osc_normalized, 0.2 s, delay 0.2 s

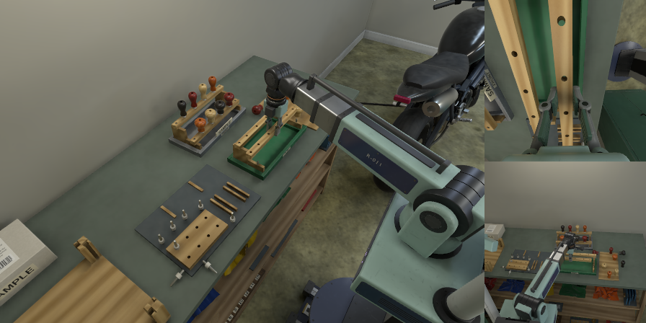R 610 -158 989, 0 1 -100, -100 0 0, 23. Base. Camera 210 593 1732, 40 -55 -74, -81 -58 -1

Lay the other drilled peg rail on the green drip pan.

[-0.001, -0.012, -0.064, 0.000, 0.000, 0.000, 0.99, 0.000, 0.000, 0.000]
